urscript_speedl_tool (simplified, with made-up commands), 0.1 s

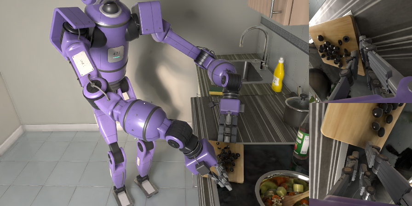R 184 646 606, 58 81 -2, 81 -58 -3, 11. L 260 647 839, -17 82 -55, 24 58 78, 11. Camera 670, -4 48 88, 100 8 0

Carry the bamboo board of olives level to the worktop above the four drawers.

right: speedl(in_tool([0.038, 0.011, 0.006, 0.00, 0.00, 0.00]), a=5)
right: rq_move(234)
left: speedl(in_tool([0.004, -0.038, 0.023, 0.00, 0.00, 0.00]), a=5)
left: rq_move(233)
